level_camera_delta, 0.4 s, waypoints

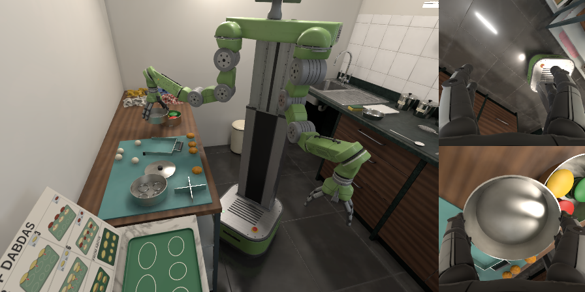R -393 583 1272, -1 100 0, 63 0 78, 126, tips 19 -82 143, 18 82 142, -18 83 141, -18 -83 142. L 430 625 543, 0 100 0, -82 0 57, 126, tips 18 74 147, 18 -74 147, -18 -74 147, -18 74 147. Base. Camera 708, 2 54 84, 100 -3 0

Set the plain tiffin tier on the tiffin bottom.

R540500600499499499500t500509504i500486505m500486505r500513506 L500500500500500500500 B500500500
